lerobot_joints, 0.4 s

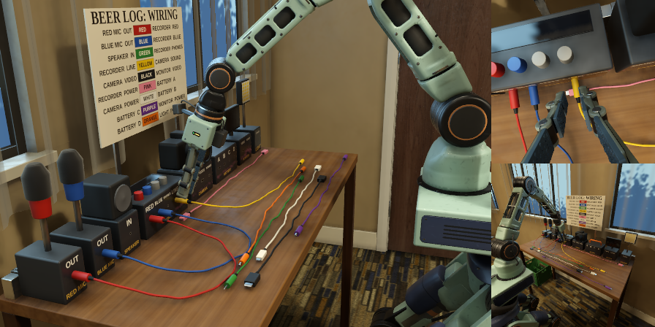R joints -11 30 3 101 -9 29 16, 612 118 83, 35 3 -94, 7 -100 0, 22. Torso joints 280. Base. Camera 87 1077 480, 35 -89 -30, -93 -35 -3
{"j1.pos": -10.8, "j2.pos": 30.0, "j3.pos": 2.8, "j4.pos": 100.9, "j5.pos": -9.0, "j6.pos": 29.2, "j7.pos": 16.3, "grip.pos": 16, "t1.pos": 280.0, "forward.pos": 0.0, "left.pos": 0.0, "turn_left.pos": 0.0}

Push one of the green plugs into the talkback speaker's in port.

{"j1.pos": -2.7, "j2.pos": 22.4, "j3.pos": 16.4, "j4.pos": 109.3, "j5.pos": -5.2, "j6.pos": 28.9, "j7.pos": -5.8, "grip.pos": 16, "t1.pos": 279.9, "forward.pos": 0.0, "left.pos": 0.0, "turn_left.pos": 0.0}
